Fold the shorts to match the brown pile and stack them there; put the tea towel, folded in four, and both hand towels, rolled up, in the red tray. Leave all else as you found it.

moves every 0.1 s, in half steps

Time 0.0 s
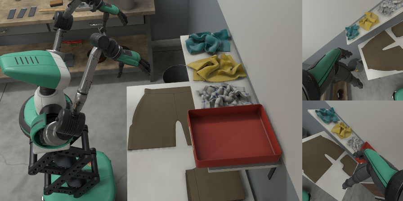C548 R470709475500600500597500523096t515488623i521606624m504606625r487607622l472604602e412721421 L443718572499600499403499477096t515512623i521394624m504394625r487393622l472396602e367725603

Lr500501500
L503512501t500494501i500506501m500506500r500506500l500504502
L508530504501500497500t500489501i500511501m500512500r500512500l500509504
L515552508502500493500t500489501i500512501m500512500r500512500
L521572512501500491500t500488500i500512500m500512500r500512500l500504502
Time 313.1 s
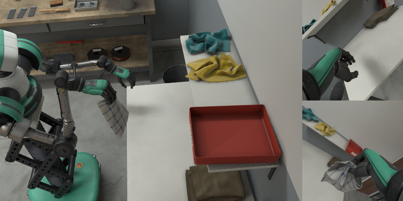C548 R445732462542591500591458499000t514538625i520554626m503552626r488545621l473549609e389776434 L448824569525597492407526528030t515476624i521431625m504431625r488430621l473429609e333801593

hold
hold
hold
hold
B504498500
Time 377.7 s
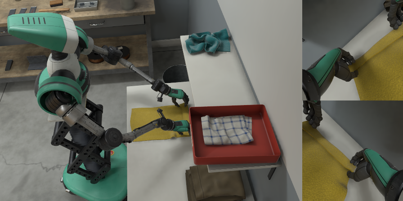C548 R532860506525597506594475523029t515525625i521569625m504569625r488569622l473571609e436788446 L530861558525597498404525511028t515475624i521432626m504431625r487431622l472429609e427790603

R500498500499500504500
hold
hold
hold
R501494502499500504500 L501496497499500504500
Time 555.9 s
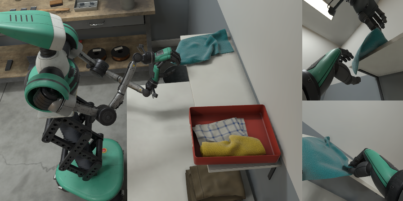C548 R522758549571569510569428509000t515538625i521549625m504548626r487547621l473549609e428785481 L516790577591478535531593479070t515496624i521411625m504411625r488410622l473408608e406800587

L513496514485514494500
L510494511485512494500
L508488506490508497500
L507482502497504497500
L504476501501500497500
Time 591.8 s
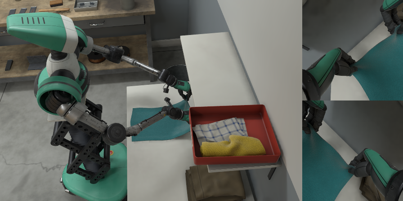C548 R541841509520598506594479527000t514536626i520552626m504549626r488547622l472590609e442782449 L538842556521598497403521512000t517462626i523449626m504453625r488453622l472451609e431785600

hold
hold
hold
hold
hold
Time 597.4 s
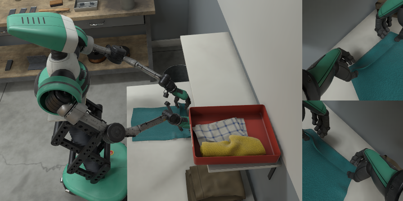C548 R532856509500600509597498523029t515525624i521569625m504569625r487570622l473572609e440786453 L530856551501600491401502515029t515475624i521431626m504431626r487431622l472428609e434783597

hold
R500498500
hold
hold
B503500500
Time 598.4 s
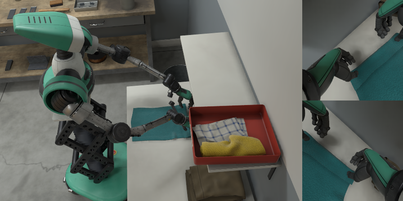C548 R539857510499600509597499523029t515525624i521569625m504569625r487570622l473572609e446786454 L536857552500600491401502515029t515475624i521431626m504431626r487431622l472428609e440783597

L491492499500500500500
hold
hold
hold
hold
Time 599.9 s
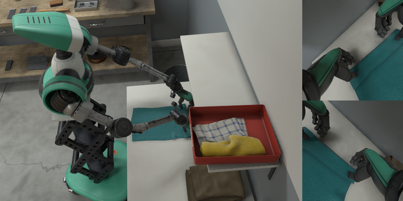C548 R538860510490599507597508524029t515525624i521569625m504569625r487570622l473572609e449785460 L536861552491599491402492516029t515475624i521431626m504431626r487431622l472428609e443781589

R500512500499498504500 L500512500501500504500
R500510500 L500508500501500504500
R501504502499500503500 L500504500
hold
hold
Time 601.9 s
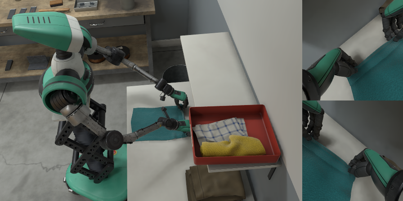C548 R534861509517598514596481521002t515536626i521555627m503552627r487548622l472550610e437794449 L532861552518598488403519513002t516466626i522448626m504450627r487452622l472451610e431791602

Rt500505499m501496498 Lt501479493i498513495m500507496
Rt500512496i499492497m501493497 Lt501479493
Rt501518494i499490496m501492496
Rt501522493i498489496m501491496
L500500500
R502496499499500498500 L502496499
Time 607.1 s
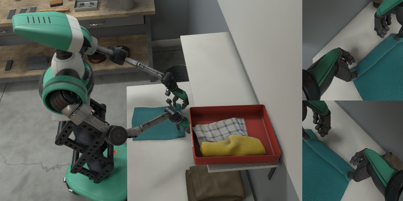C548 R528855509484599506596514524030t515525625i521569626m504569626r488569622l472571609e442791454 L525855551485599492402486516030t515476624i521431625m504431625r487431622l472429610e436787598

L500500500
hold
R502502499 L502502499501500502500
R502504499501500502500 L501504497
R503508501499500504500 L501508497501500504500
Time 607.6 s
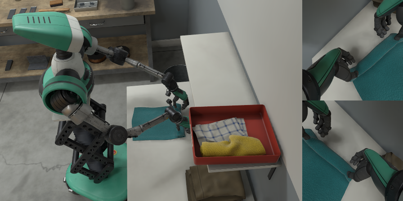C548 R528856509484599506596514524030t515525625i521569626m504569626r488569622l472571609e442791454 L526856551484598493402486516030t515476624i521431625m504431625r487431622l472429610e437787597

R504512501498500507500 L504512499502502506500
R504514501498498507500 L504514499500502506500
R504516499499498504500 L502516499500500506500
R502516499499500504500 L500516500502500506500
R500514500497500505500 L499514498502500506500
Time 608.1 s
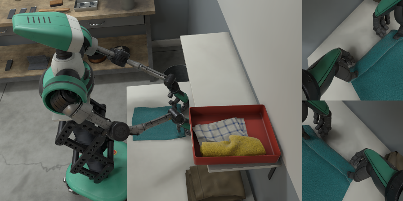C548 R529860509478597505595520525030t515525625i521569626m504569626r488569622l472571609e445789459 L526860551478597494404479517030t515476624i521431625m504431625r487431622l472429610e439786592

R500512500497500505500 L500514500501500504500
R500512500499500504500 L502512499501500504500
R500508500
L499502498
hold
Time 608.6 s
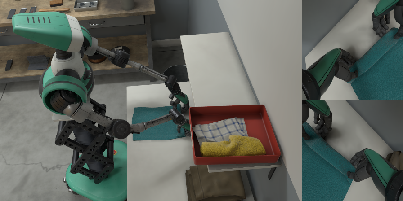C548 R529862509475597504594523525030t515524625i521569626m504569626r488569622l472571609e446788462 L526863551476597494404477516030t515476624i521431625m504431625r487431622l472429610e441785589

Rm500501500
hold
R500502500
Rt500501500
Rm499501500 L503502501
Lt499499501
Rt500502499i500500499
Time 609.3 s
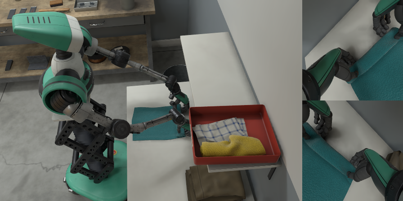C548 R529862509475597504594523525030t515524625i521569626m504569625r488569622l472571609e446788462 L527863551476597494404477516030t515476625i521431625m504431625r487431622l472429610e441785588

hold
hold
R497500499t500503500i500498500m500498500r500497500l500497500 L496500501t500495499i500503500m500502500r500503500l500503500
R493500498499500498500t500504500i500497500m501496500r500494500l500495500 L492498501499500498500t500492499i500505500m500504500r500506500l500505500
R491500499l500495500 L492500501i500505500m500504500l500505500
R491500499t500504500i500497500m500496500r500494500l500495500 L494498502499500498500i500505500m500504500r500506500l500506500
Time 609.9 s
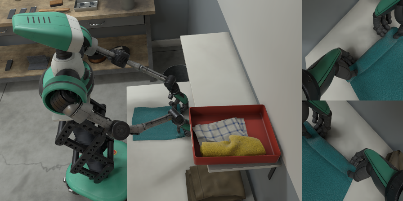C548 R528862509476597504594522525023t515528624i521566625m504566625r488564622l472567609e445789460 L525863551477597494404478516020t515470624i521435625m504434625r487436622l472433610e439786590

R493498498502502493500i500497500m500496500r500494500l500495500e490506476 L493498504499500492500t500496500i500505500m500504500r500506500l500506500
R490496497503502484500t500503500m500496500r500494500l500495500 L491496503497498484500t500496500i500506500m500504500r500506500l500506500
R489496498506502479500t500504500i500496500m500495500r500494500l500495500 L488496502495498479500t500496500i500506500m500505500r500506500l500506500
R487496498506502475500m500495500r500494500l500495500 L488496502495498474500t500494499i500507499m500505500r500506500l501506500
R489496498507502472500t499504500i500496500m500495500r500494500l500495500 L489496504495498472500t500494499i500508499m500505500r500506500l501506500
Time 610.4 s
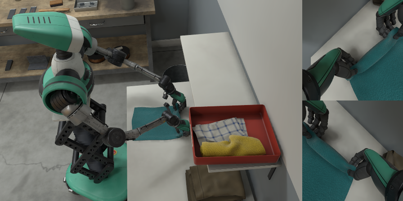C548 R526861509491599507597507524015t515531624i521563625m504560625r488555622l472559609e438793451 L524862551492599492401493516012t516467625i521441626m504440625r487444622l472442610e432791600

R490496497506502473500t500505500i500496500m500495500r500494500l500495500 L491496503495496474500t499493499i500508499m500505500r500506499l500506500
R493498498506502479500i500496500m500495500r500494499l501494500 L494498502497496478500m500505500r500506499l500506499e472512522
R496498499505500484500t499506500i500495500m500495500r500495499l501494500 L496500501497498484500t499498499i500502499m500505500r500505500l500505499
Rt499507500i500495500m500494500l501494500 Lm500506500
Rt500508499i500494500m500493499l500496500 L499502503499500498500m500506499l500502500
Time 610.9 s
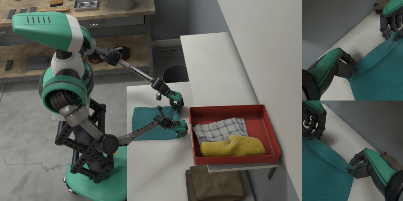C548 R525860508508599512597489523008t515534626i521558626m504555626r487548621l473551609e431797446 L522861551508599489401510514007t516467625i522444626m504446626r487452622l472450609e426794605

Rt500504499i500493500m500493499 L501500502m500507499
Ri499492499m500497498 Lt500494498i499503499m500502498
Ri499491498 Lt500488497i499506498m500503498
Rt500512497i499495498m501496498 Lt501482495i499508497m501504497
Rt500517495i499492497m501494498 Lt501482495i499509497
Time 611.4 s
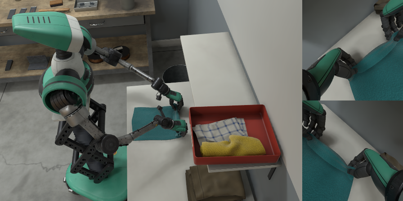C548 R525860508508599512597489523006t515532626i521554627m503553626r487547621l472549609e431797446 L522861551509599489401510514005t516466625i521445625m504447626r487452622l472451609e426794605

Rt501523493i499490496m501493497
Rm500493497 Lm500506497
hold
Lt500484494
R500496500499500496500t501523492 L501494502501500496500
R498490501500502494500 L498490501502500493500
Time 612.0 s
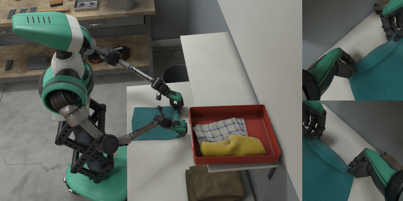C548 R525860508509599512597489522003t515533626i521551626m503551626r487547621l472549609e431797446 L522860551510599489402511514003t516464625i520445626m504447626r487452622l472451609e425794605

R496486499501502489500 L496486501501498491500i500509497
R493482498500500487500 L494482500502498487500
R489480499499500484500 L489480499502500482500
R485482499497500480500 L485482501504500480500
R481488500497500480500 L482488502504498480500
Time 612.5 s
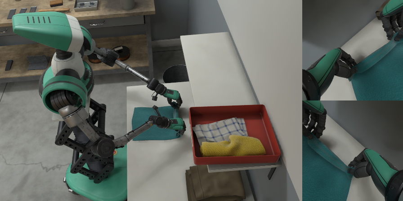C548 R523855508522597511595476522003t515533626i521551626m503551626r487547621l472549609e425800443 L521856551523597491404524514003t516464624i521445626m503447626r487452622l472451609e419797608

R479494501497500480500t501523493 L479494501504498480500
R477498499497500480500 L477500499504500480500
R473502501497500480500 L475502500504500480500
R472504499499500479500i499491496m501493497 L472504499504498480500m501507497
R473504501499500479500i499490496e453518505 L475504500502498480500t500485495
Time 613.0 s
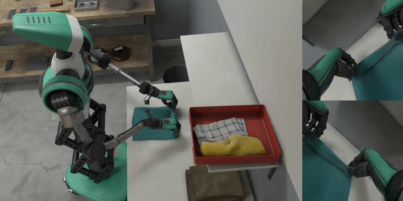C548 R517855508540591509589459522002t515534626i521552626m503551626r487547621l472549609e413805443 L515855551541591495410541514003t516463624i521444626m504447626r487452622l472451609e407803607

R477506499498500482500 L475506500502500482500
R478508499499500484500 L477510499503500484500
R477510499499500484500 L478510499503500484500
R477512499499500484500 L477512499501500485500
R477512499499498485500 L477512499501500485500
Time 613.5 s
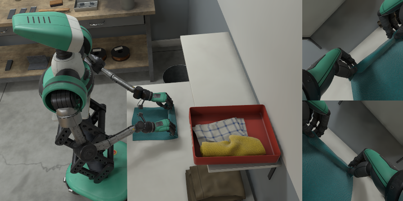C548 R512857508554584508581446522002t515534626i521552626m503551627r487547621l472549609e401809447 L509857550554584496417554515003t516463624i521444626m504446627r487452622l472451609e396808603

R478512499500498487500 L479514501502500487500i499510496
R483512499499500492500 L484512501501500491500
R487510500500500494500 L487510500500500494500
hold
hold
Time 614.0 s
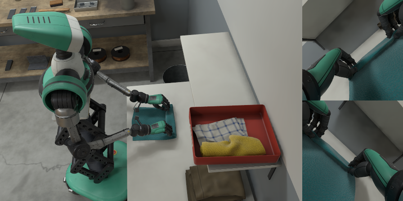C548 R508859507560580509577440522002t515534626i521552626m503551627r487547621l472549609e393811452 L506860550560580496422560515002t516463624i521444626m504446627r487452622l472451609e389810599

L501500502502500499500
hold
hold
R497500499 L498500501
R496500499499500498500 L494500500499500498500
R496502499 L492502501
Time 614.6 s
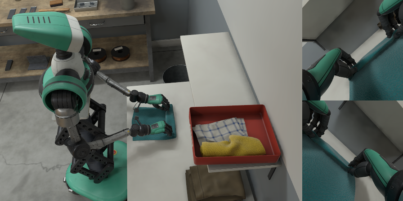C548 R508859507560579509576440523002t515534626i521552626m503551627r487547621l472549609e392811452 L505860550561579497422561516002t517463624i521444626m504446627r487452622l472451609e389810599

R494502500501500497500 L489502499499500498500
R493500498501500496500 L487502500499500496500
R493500498 L487502500
R494500500501500497500 L492502501
R496500499 L494502500501500497500
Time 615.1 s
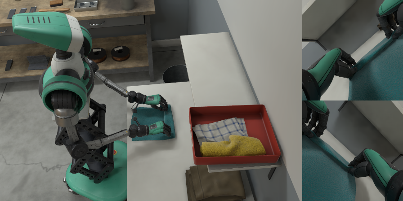C548 R506859507562578509575438522002t515534626i521552626m503551627r487547621l472549609e390811453 L502860550563578496423562515002t517463624i521444626m504446627r487452622l472451609e386811599

hold
L498500501
Le505498509
hold
hold
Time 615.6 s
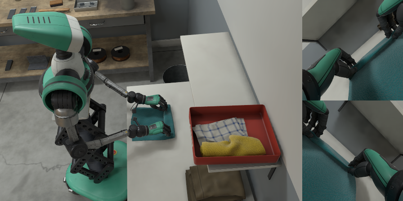C548 R506859507562578509575437522002t515534626i521552626m503551627r487547621l472549609e390812453 L502860550563577496424563516002t517463624i521444626m504446627r487452622l472451609e386810600

hold
R497498499499500509500 L497500499501500510500
R496498501498502518500t501515495i499497498m501498498r500505501l499505500 L497498497500498519500t499492497i500505498m500502498r500495500l499495501
R496496501497502522500t500501498i500509501m500510500r500511501l498513501 L497496497499498523500t499504499i500495499m500492499r500488500l499486501
R496496499499500523500t500492498i500516500m500515499r499520500l499520501 L497494497498500524500t498512500i500487500m500489499r499480500l500479501
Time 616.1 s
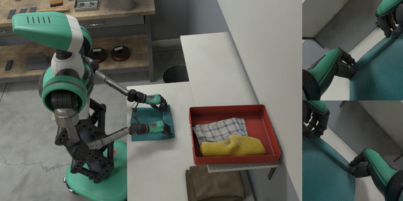C548 R505859508556583508580444522003t515534626i521552626m504552627r487549622l472551609e393810449 L501860550556583497419556515004t517463624i521443626m504445627r487450622l472449610e388810602

R496494499501500527500t500490498i500517499m500513499r500516500l501518500 L497492499498500526500t498513501i500488500m500488499r500483500l501485500
R498492501501502529500t499490499i500515497m500511499r501508499 L499490498497500528500t499512500i500490499m500490499r501490499l501493499
R501490502502500531500t500495500i500507499m500505500r501505500 L501488497495500529500t500505500i500497499m500495499r501496499l501496499
R503488501502500531500t500499500i500501500m500502500r500503500 L502488499495500529500t500501500i499500500m500498500
R506484498501500529500 L506484498498502530500t500499500i500501500r500499500
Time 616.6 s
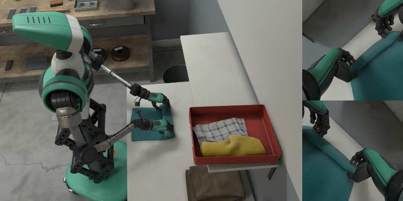C548 R503858508530595508592468522031t515524624i521571625m504569626r488568621l472571610e405806440 L500858549532595494406532513031t515477624i521430625m504431625r487431621l473430609e398805609

R510482499501500529500 L510482499498502530500
R515480501500500532500 L515480499498502530500t500499500e557474512
R522480501499498534500 L519480500498502532500
R530482502499498534500 L530482500499502534500
R539486502498498532500 L538488500499502534500
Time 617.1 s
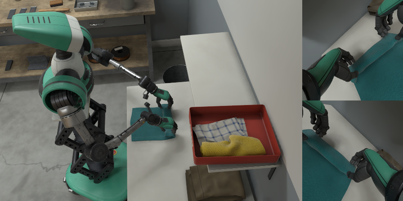C548 R507853508502600508597497523030t515524624i521569625m504569625r487569622l472571610e420801440 L503854550503600493401504514029t515476624i521431625m504431625r487430621l473429609e413799611

R542494500499498528500 L542494499500502530500
R540500501498498524500 L538498500500502525500
R528504503498498518500 L525502500500502519500
R514504504498500511500 L515504499501502510500
R504502501 L506504500501500504500
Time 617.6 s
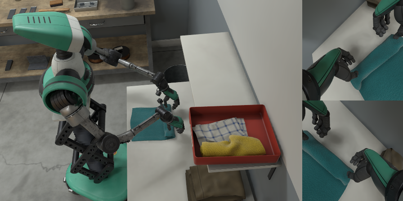C548 R515853508481598505595517525030t515524624i521569625m504569625r487569622l472571610e432797448 L511854550482598493403483516029t515475624i521431625m504431625r487430621l473429609e426795604

hold
L498498501500500500500
hold
L500500500
R500504500501500502500 L500504500501500502500
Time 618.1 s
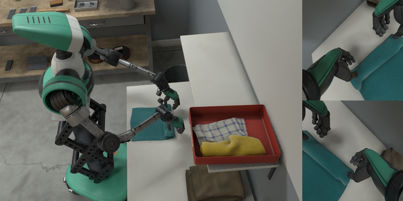C548 R515853508481598505595517524030t515524624i521569625m504569625r487569622l472571610e433797448 L511854550481598493403483516029t515475624i521431625m504431625r487430621l473429609e426794603

R498508501499500504500 L500508500501500504500
R498514501498498507500 L499512498500500506500
R498518501498498507500 L501516497501502508500
R497520499498500507500 L502518499501502508500
R498518501498500507500 L500520500502500506500
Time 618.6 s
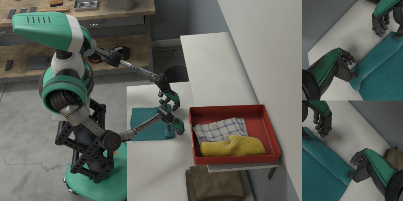C548 R514857508476597504594523525030t515524624i521569625m504569625r487569622l472571610e434796451 L511858550475597494404477517029t515475624i521431625m504431625r487430621l473429609e428794601

R498518501498500507500 L500520500502500506500
R498518501499500504500 L499518498
R498516501 L500516500501500504500
R498512501499500503500 L498512501
hold
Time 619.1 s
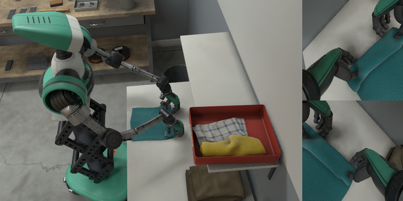C548 R514862509472596503593526525030t515524624i521569625m504569625r487569622l472571610e435796453 L511862550472596495405473517029t515475624i521431625m504431625r487430621l473429609e430794598

hold
Rt500501501
R499502498 L500502500
hold
Rt500503500i500498500m500497500r500497500l500497500 Lt500498500i500501500m500503500r500502500l500503500
R496502499501500502500t500507500i500495500m500495500r500495500l500495500 L498498501499500503500t500496500i500503500m500505500r500505500l500505500
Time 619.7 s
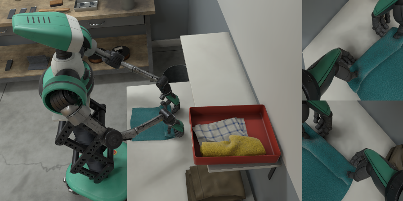C548 R514862509471596502593527525028t515525625i521569625m504568625r487569622l472571610e435796454 L511863550472596495405473517029t515475624i521431625m504431625r487431621l473429609e430794597

R493502498m500495500r500495500l500495500 L494498500499500504500t500496500m500505500
R493500498499500503500t500506500i500495500m500495500r500495500l500494499 L494498502t500496500i500503500m500505500r500505500l500505500
R493500498t500507499i500495500m500495500r500495500l500494499 L494500502t500496500i500503500m500505500r500505500l500505500
R493500498501500496500t500506499i500495500m500495500r500495500l500494500 L492498503500500494500t500496500i500503500m500505500r500505500l500505500
R490498497504500486500t500506500i500495500m500495500r500495500l500495500 L490496501498500488500t500496500i500504500m500505500r500505500l500505500
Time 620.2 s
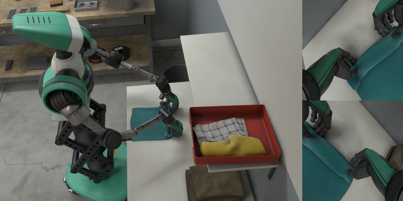C548 R512862508471596502593528525013t515533625i521561626m504560625r487560622l472562609e434797452 L509862550471596495405473517017t515469624i521435625m504439626r487439621l473437609e428794599

R489496498505502477500t500505500i500494500m500495500r500495500l500495500e466512463 L489496504497498478500t500496500i500504500m500506500r500505500l500505500
R486496496507502472500t500506500i500494500m500495500r500495500l501495500 L489494504496496470500t500496500i500504500m500506500r500505500l500505500
R489496498509502470500t500507500i500493500m500494500r500495500l501495500 L489496504495496468500t499496500i500504500m500506500r500505500l500505500
R491498499507502470500t500507499i500492499m500494499r500495500l500495500 L492496503494498470500t499496500i500504500m500506499r500505500l500505500
R491498499504502475500t500507499i500491498m500493499r500495500l500495500 L494496502496498476500t499495500i500504500m500506499r500505500l500505500
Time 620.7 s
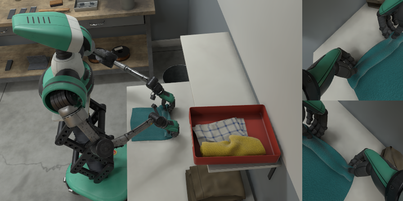C548 R510860508495600508597503524004t515537626i521557627m503555627r487553622l473554609e424800443 L507861550496600491401497515006t516465625i521441625m504447626r487446622l472445609e417799607

R494500500504502482500t500504499m501492499r500494500l500495500 L496498501497498484500t499494500i500505500m500507499r500505500l500505500
Rt500508498m501496498 L498500501497498491500t499494499i500505500r500505500l500505500
R499502498t501515495i499490496m501495496 L500500500499500496500t500492499i500506500
Rt501521493i498488496m501493496 Lt500496499i499507499m501504498
R500502500t501521492i498487495 Li499508499
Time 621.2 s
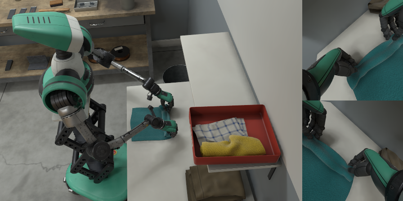C548 R510860507503599510597495523002t515538626i522555627m504554627r487547622l472549609e420801442 L507860550504599489401506514001t515464626i522445627m503449627r487452622l472451609e413800608

Li499508498
Rm500493496 Lt500488497i500506498m501505498
Lt501482495i499508497m501506497
Lt501478493i499509496m501507497
Lm500508496
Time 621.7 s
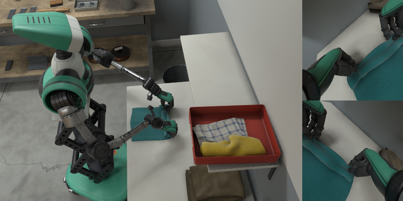C548 R510860508503599510597495523002t515538626i522555627m504554627r487547622l472549609e420801442 L507860550504599489401506514000t516463626i521446626m504449627r487453622l472452609e413800608

hold
R499496498501500496500 L498496501501500497500i499511496
R497490499500500494500 L498490501500498494500
R496484499501500489500 L494482502501498489500e489500512
R492478501499502485500 L492478501502500487500
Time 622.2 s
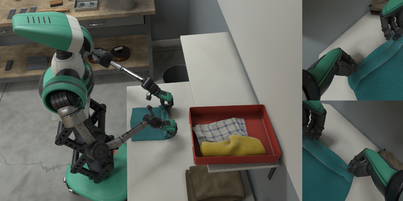C548 R510858507507599511597491523001t515538625i522555627m504554627r487547622l472549609e418802440 L507858550508599490401510514000t516462626i521446626m503450627r487453622l472452609e412801610

R487476500501502483500 L487478500502500482500
R483480499500500481500 L483480499502498480500
R478486499497500480500 L479484501502498480500
R477490499497500480500 L477492499502498480500
R475496500498500482500 L475498500504500482500
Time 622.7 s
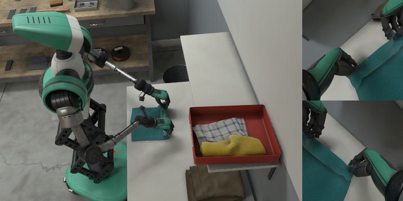C548 R505853507524596510594474522001t515538625i522555627m504554627r487547622l472549609e409804438 L503854550525596492404526513000t516461626i521445627m503450627r487453622l472452609e403803612

R473500501498500482500 L474498498504500482500
R470500500498500482500 L472500499502498482500
R472500499499500484500 L472502499503500484500
R472504499499500484500e459506503 L472504499503500484500
R473508501499500484500 L475508500503500484500
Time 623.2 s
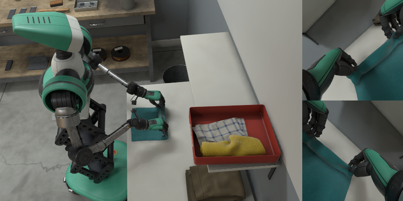C548 R499853507540591508589459522001t515539625i522555627m504555627r487547622l472549609e397806438 L496854550540591495410540514000t516461625i521445627m503450627r487453622l472452609e391806611

R475510500499500485500 L474512498501500485500
R475512500499500485500 L475512500501500485500
R475514500499500485500 L475514500502500487500
R477514499500500487500 L477514499502500489500
R477514499500500487500 L477514499502500489500
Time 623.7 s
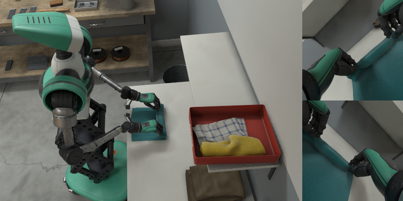C548 R493856507550586508583449522001t515539625i522555627m504555627r487547622l472549609e385808442 L490856549551586496415551515000t516461625i521445627m503450627r487453622l472452609e380808607

R478514499499498490500 L477516499502500489500
R481512500499498492500 L481514500501500491500
R487510498500500494500 L487510498500500494500
hold
R498502501 L498502501
